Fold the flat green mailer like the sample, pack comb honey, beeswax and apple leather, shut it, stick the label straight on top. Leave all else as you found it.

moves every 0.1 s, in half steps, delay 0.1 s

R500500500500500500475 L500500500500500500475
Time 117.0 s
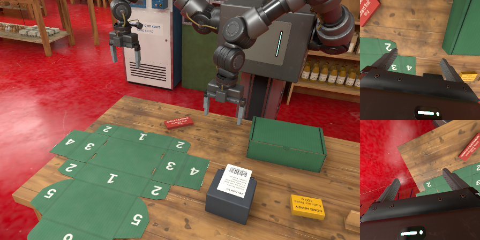C533 R446613526500600500588500453110e456519583 L540632454500600500588500453110e590522452

R503500503488492496500 L508498499500488500500
R507502508470478490500 L520496496500466500500
R517506504456464487500 L528494495500452500500
R523510493452458487500 L530492499499448498500
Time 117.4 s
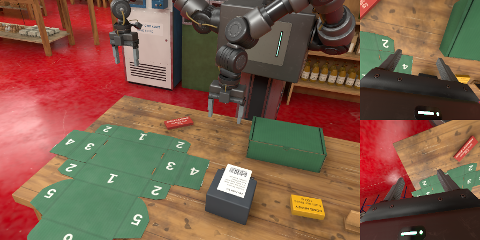C533 R447613526505599487592490462085e454524591 L542631453500600500594500466085e592521450

R530514478453456490500 L531492497501448497500
R537518464455454494500 L531494492501446497500
R543518455459452499500 L531496490502446499500
R545516450460450503500 L531494492502446499500
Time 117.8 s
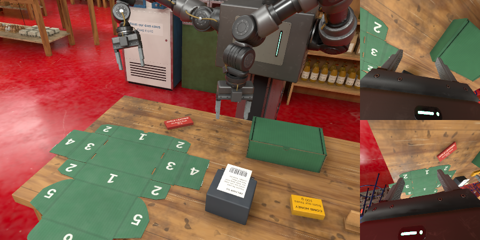C533 R453616521519589460597478498085e450548610 L548630452501600501600499503085e597521446

R547516450464448506500 L530494495502448499500
R548516447467448509500 L531494497499448498500e525494488
R543516451472454511500 L528496495499452498500e522494491
R533514459478460511500e474620456 L524496495501460497500
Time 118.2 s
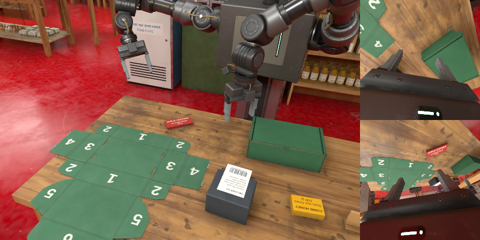C533 R463619511533579448592487537085e446563610 L554629451501600502592498539085e603521442

R529510465483466511500e474632444 L520494496502466499500
R532510462484462513500e476610428 L520494496500464500500
R542514458484454519500e481572424 L526494494499456498500
R548516453483446522500e482542421 L530494495501450497500
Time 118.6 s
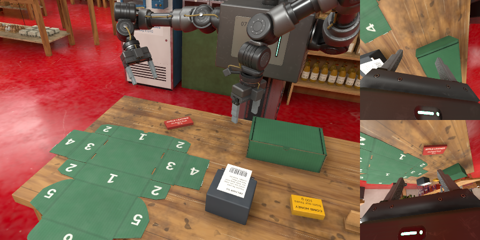C533 R469622503540575448579500562085e441585600 L558628450501600502579498562085e608520440

R550516453482444526500e483522419 L532494494502448499500
R549518455483442528500e485512411 L530494495500446500500
R550518457486440529500e486500404 L530494495499446498500
R549518460486436531500e489486399 L530494495501446497500
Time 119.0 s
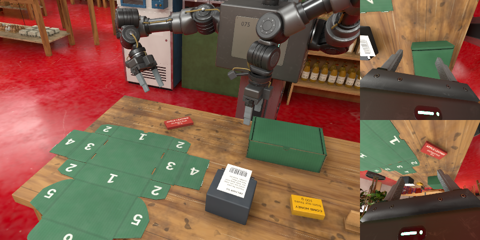C533 R479625494545578456546521586085e438591583 L565626449501600503551497586085e614520437

R548516464489434532500e492474398 L530494495502448499500
R547516467490432534500e497462398 L526494496502458499500
R546516469490430536500e502446400 L516498498500476500500
R543516473491428538500e507432396
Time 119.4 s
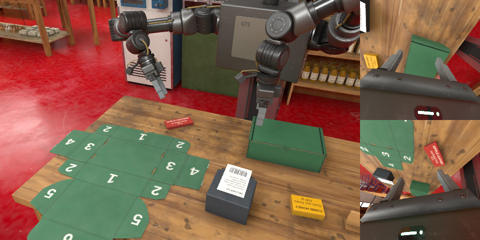C533 R489629486544585471497533594085e436587563 L570625448501600505521495598085e620520435

R540516476494426539500e519420394
R534514478496426540500e529410392
R525512482499424541500e539400397
R516508485500424545500e551388401
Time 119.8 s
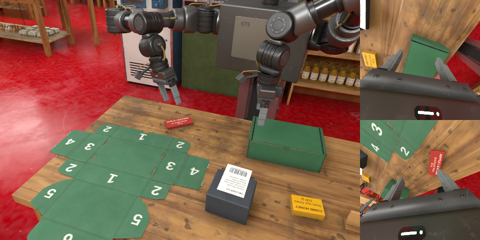C533 R496632481530595487442529577085e439572542 L570626448501600504519496598085e621520435

R504504488503424546500e566380406 L500498500
R495502491504438539500e565398425
R492500497504466522500e540444461
R496500500
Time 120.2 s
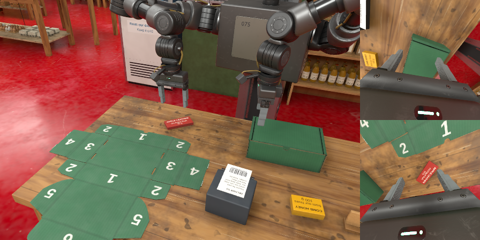C533 R497633479505600498409505541085e451550523 L570625448501600504519496598085e621520435

hold
hold
hold
B500500496
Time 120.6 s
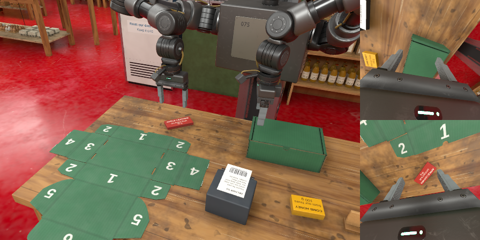C533 R496633479504600499408505539085e453548522 L570625448501600504519496598085e621520435

B500500489
B500500479
R497500503 B500500469
L497500503 B500500460
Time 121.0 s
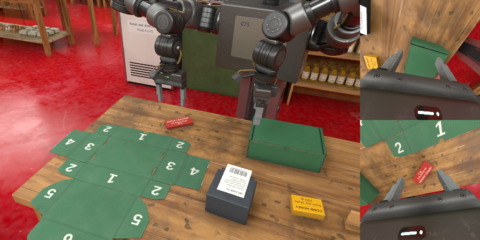C533 R494633483504600499410504543085e452548526 L566625449501600504523496597085e617520434

R499500503 B500500453
B500500446
B500500439
R499500503 B500500433
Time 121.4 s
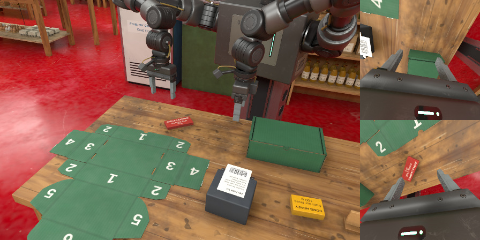C533 R484633499504600498417504556085e449548546 L551625455501600504537496593085e601520432

L498500501 B500500427
B500500423
B500500420
B500500417
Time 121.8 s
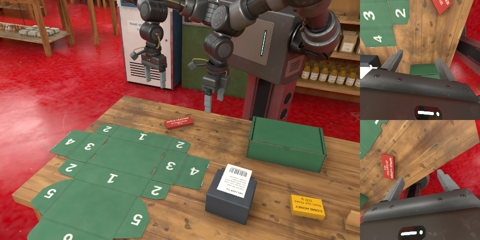C533 R475633525504600497431505572085e451548577 L530626467502600504556496583085e576520434

L501498502 B500500416
B500500416
B500500415
B500500418
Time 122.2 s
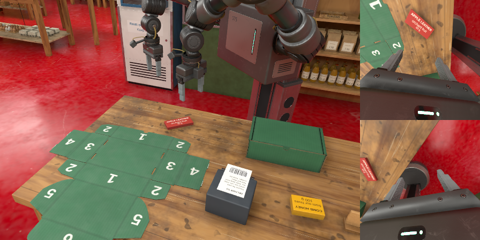C533 R472633555503600496451505587085e461548612 L511625486503600503575496566085e547520443

B500500420
B500500425
B500500429
L501500497 B500500435
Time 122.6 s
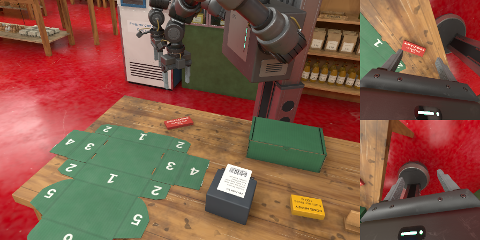C533 R476633584502600496472505596085e479548642 L498625507504600502588496547085e523520457

B500500441
B500500448
B500500456
B500500464
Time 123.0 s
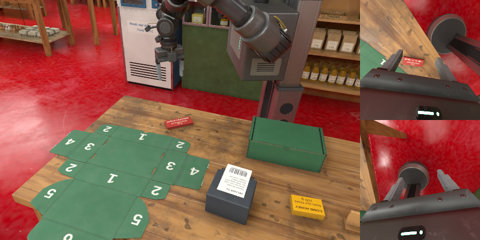C533 R483633603501600495489505599085e496548661 L492625524504600501595496532085e507520471

R500500496 L501500497 B500500473
B500500482
R499498496 L500500496 B500500491
B504500501
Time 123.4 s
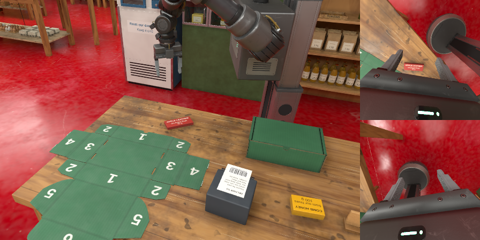C533 R486633611501600495496505600085e506548669 L490625531504600501597496525085e500520479

B514500512
B528501523
R492504497 L493504498499500498500 B540501532
B550502539
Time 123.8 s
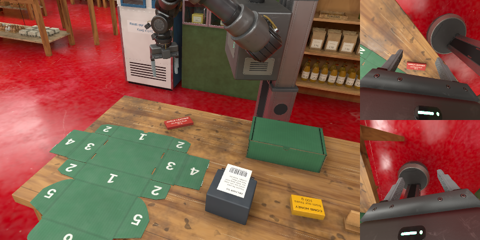C533 R477632606500600495492505600085e497548666 L484625527503600501596496529085e497520477

B558502545
B564503549
B565503550
B564503550
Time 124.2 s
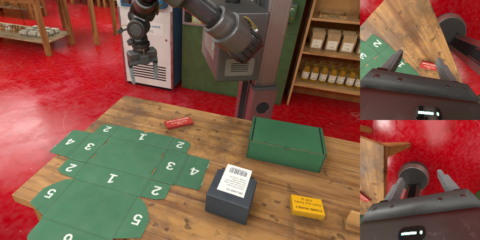C533 R445633589501600496478505598085e460548652 L463625511504600501591496542085e483520464

B559503546
B553502541
B544502533
B533501525
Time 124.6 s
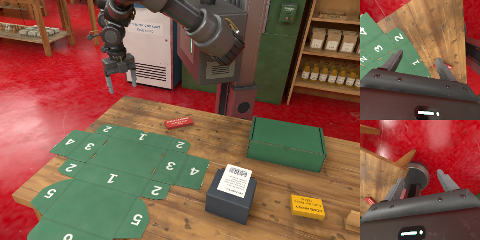C533 R417633568502600496466504594085e422548632 L445626493504600502585495553085e472520449

B520501515
R506498504 B507500507
B501500509
B499500520
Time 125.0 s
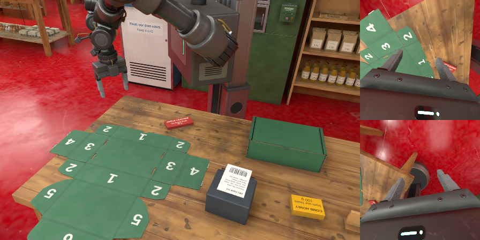C533 R409633561503600496462504592085e408548623 L440626488504600502582495557085e467520443

B500500534
R497500493 B500500547
B500500557
R501498497501498502500 B500500565
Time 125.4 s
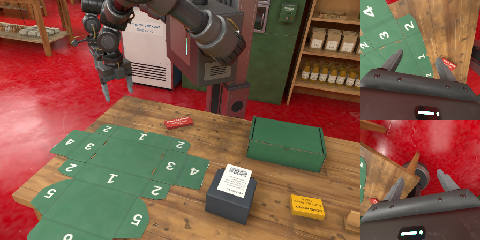C533 R408633548503600496453505588085e402548612 L447626478504600503576495565085e476520438

L504498500 B500500571
R502500499 B500500576
L501500497 B500500579
B500501579
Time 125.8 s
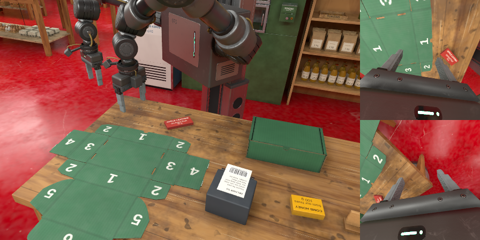C533 R411633522503600497434504575085e391548584 L463625462503600503560496580085e500520429

B500501578
B499501573
R501498502 B499501567
B500501559
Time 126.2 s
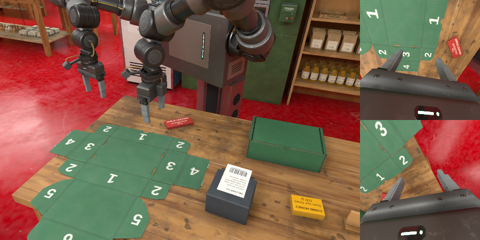C533 R419633495503600498419504559085e386548551 L484626448502600504541495591085e527520424

B500501549
R498500501 L498500501 B500501537
B500501526
R500500504 L497498503 B500501512
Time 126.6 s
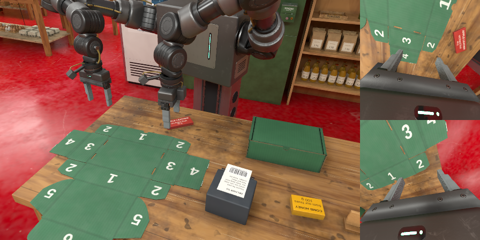C533 R427633480503600498412504547085e387548529 L497626443501600504529495596085e545520425

R498500505
hold
hold
hold
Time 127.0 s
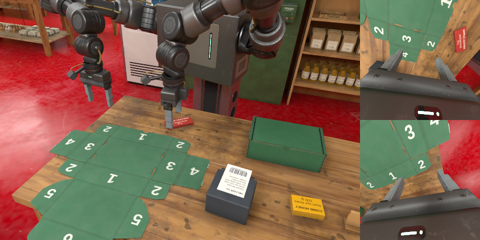C533 R427633480504600498412504546085e387548526 L498625443502600504528496596085e547520425

hold
R503514507500496500500e502498499 L509506524500466500500 B500500500
R503530514500492500500e502498499 L515514550500432500500
R502542512500490500500e500510494 L518528557500414500500
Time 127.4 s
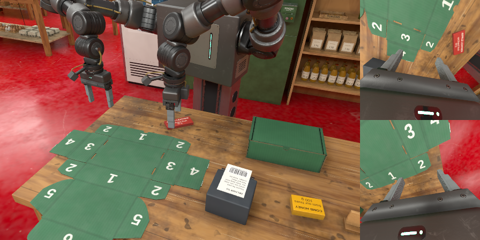C533 R427635481504600498411504545085e387548526 L499626445501600504513496599085e547520425

R501544504500490500500e499522487 L517540549500412500500
R499546496500490500500 L512554536500412500500
R498546494500492500500 L509562522500412500500
R497546493500492500500 L505568513500410500500e463548487
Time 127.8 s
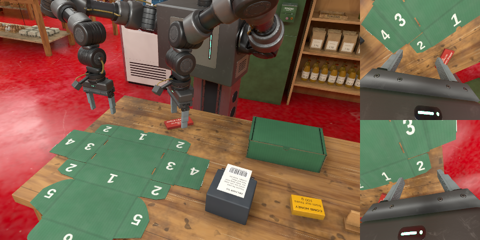C533 R427644481504600499408504539085e387551524 L502635454498600504454496589085e543524423

R498546494500490500500 L503568507500412500500e463550487
R498546494500490500500 L503570501500412500500e464554486
R497542493500492500500 L500566496501418502500e470554488
R498528494500494500500 L500554494500446500500e477548490
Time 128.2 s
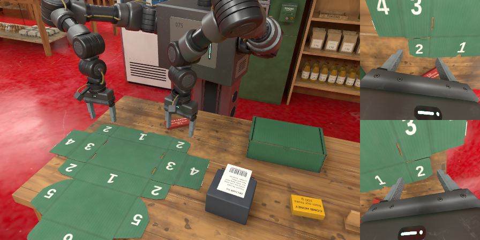C533 R427653480504600499406504533085e387558521 L503649455497600502411496546085e535535421

L500536496498478501500
L500518500
hold
L500500500500500500500
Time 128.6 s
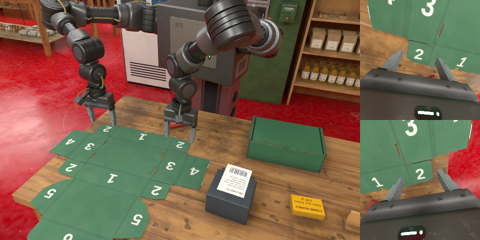C533 R427656480504600499405504531085e387560520 L502656455496600501405496531085e532542419

hold
hold
hold
R503530503497500499500 L500528506
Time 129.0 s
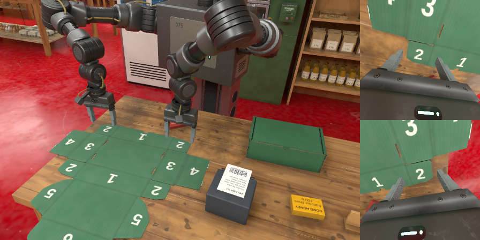C533 R427656479504600499405504531085e387560520 L502656455496600501405496531085e532543419

R505556507 L502556512e486574480
R505556507 L500556511502500499500e491576478
R504532500 L495534504
R514512497 L488512502
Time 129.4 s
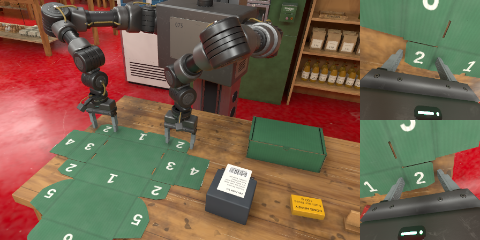C533 R427664480504600498405505531085e386566520 L502664456496600502405496531085e530553416

R518502497501500502500 L488502507499500498500
R516498496506500515500 L487496505494500485500
R509488495508500525500 L488488502492500475500
R514470492502500510500 L484472504496500491500
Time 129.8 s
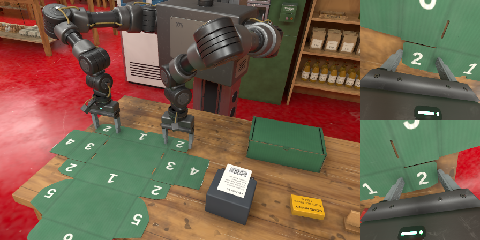C533 R429664480497600501405497531086e389567515 L501664457504600499405504531087e526554418

R520456492494500485488 L481456505504500516488
R527444492490500468500 L473444508510500532500
R533442491487498462472e456484575 L466442513513500540473
R542452488488498458500e462498568 L458452514514500542500
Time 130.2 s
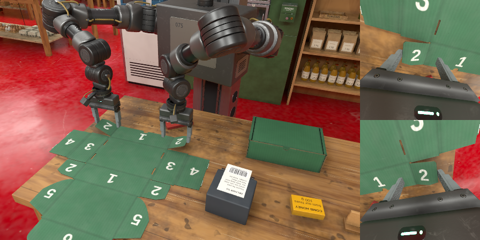C533 R431655479504600498405504532081e389562516 L499656457497600501405496531083e528548419

R557470482487498456471e468518555 L443464520516500545469
R561496480488500459500e479534534 L431490522513500540500
R559524481491500467484 L428516524512500532482
R553546482495500476500 L431542522510500520500e479560491
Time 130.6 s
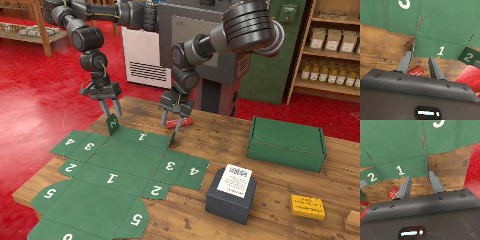C533 R441645476525596490408527529037e384559526 L491645460473596507409473530038e540543414

R545560484 L441562519
R545556483 L450564515504500505500
R542540486 L462544513
R536538493 L477538511
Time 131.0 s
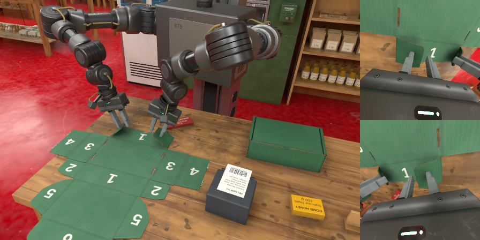C533 R449656473533594490411534529031e385568522 L480656463468594511410467529032e533554414

R520536496 L484534508
R507524497 L488522502
R499504498 L496504500
R494470500 L504470499
